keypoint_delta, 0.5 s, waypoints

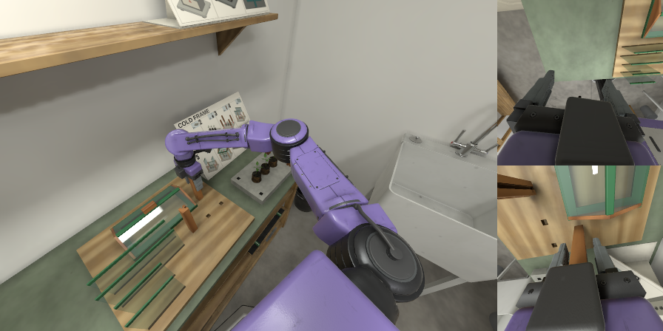R -215 556 441, 0 100 0, -79 0 61, 48. L -562 305 -65, 0 100 0, 80 0 60, 94. Base. Head -37 46. Camera 685, 0 72 70, 100 0 0

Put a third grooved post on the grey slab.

R500501500463499529539499470 B500500500
